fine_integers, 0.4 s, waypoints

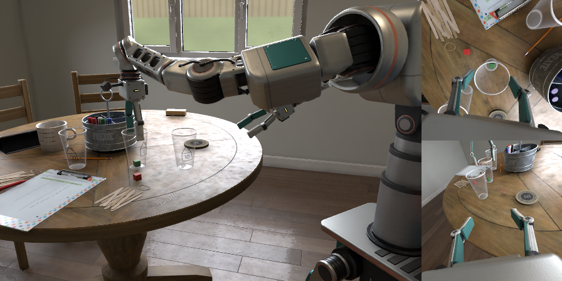R 475 309 106, 22 84 -50, 97 -26 0, 100. L 582 690 127, 0 0 -100, 100 -1 0, 94. Camera -526 1022 481, 82 -47 -32, -49 -87 -1
47452,30853,10642,-18229,-13952,-10486,9972,58183,69040,12676,22277,22140,30,9432

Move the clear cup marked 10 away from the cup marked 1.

47384,30793,10623,-18207,-13978,-10514,9971,58121,69001,12575,22259,22165,-17,10271
